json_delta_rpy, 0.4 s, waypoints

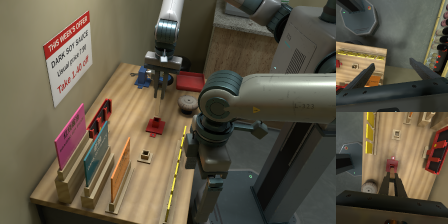R 572 -55 172, 0 0 -100, 96 -29 0, 15. L 544 460 284, 0 0 -100, 0 100 0, 128. Camera 707 827 804, -16 -77 -62, -99 11 11

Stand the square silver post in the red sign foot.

{"right": {"position": {"x": 0.2, "y": 0.8, "z": -11.6}, "grip": 0.00}, "left": {"position": {"x": 0.0, "y": 0.2, "z": -0.1}}}
